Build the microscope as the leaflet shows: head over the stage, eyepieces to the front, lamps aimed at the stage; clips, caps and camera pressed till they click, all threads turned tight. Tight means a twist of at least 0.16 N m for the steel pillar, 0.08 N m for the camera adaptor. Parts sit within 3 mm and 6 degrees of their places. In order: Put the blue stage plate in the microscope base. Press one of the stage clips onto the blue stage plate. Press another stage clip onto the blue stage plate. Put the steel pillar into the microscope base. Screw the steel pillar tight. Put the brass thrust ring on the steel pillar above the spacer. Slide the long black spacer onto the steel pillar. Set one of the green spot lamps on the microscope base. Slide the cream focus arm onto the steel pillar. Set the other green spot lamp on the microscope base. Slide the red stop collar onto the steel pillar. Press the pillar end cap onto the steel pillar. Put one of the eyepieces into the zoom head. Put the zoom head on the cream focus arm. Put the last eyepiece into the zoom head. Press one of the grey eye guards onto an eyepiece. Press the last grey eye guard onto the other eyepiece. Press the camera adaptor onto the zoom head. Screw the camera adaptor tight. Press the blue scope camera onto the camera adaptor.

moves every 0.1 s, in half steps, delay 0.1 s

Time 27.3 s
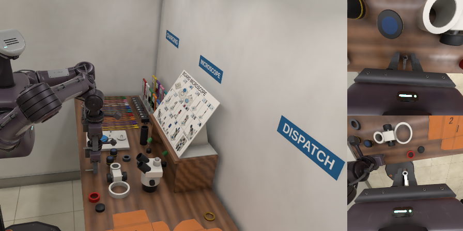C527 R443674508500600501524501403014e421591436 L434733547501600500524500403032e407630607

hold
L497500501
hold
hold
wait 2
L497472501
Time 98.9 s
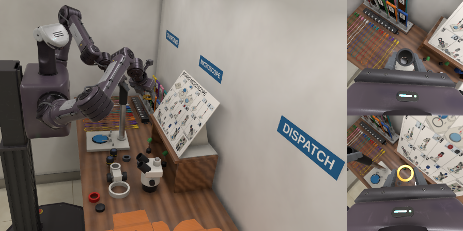C527 R490640577527579555590500456047e451604469 L457652620540579547575501434043e382570639

hold
hold
hold
L496518502
L496542502
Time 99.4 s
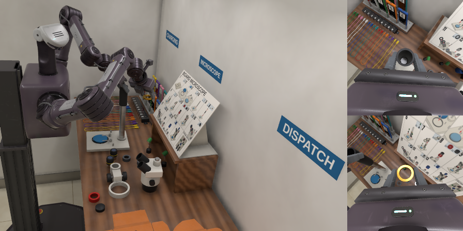C527 R490640577527579555590500456047e451604469 L457655621540579547575501434043e384570639

L496560502e536508492
L497570501e543510487
L497572501e551516487
L496572502e553518486
L496574502e556520483
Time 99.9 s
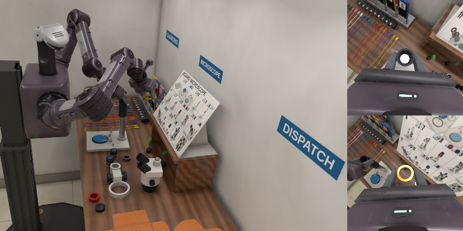C527 R490640577527579555590500456047e451605470 L457672621540579547575501434043e393573637

L496574502e559524480
L496574502e559528478
L496574502e558532475
L496572502e558536475
L496568502e555536473
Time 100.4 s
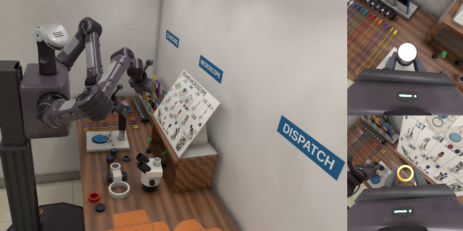C527 R490640577527579555590500456047e451605470 L457693621540579547575501434043e409580631

L496552502
L496536502
L496524502
L496516502
L498508503
